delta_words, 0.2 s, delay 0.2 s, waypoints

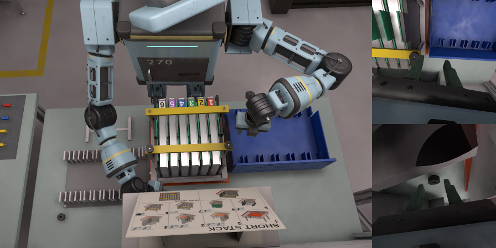R -60 1316 165, 64 75 -13, 18 1 98, 44. L 233 1020 372, 0 100 0, 99 0 -11, 44. Base. Camera 2119, 1 93 37, 100 -1 0

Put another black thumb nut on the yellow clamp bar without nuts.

R right 23 down 21 near 5 L right 0 tipaway 0 B499500500
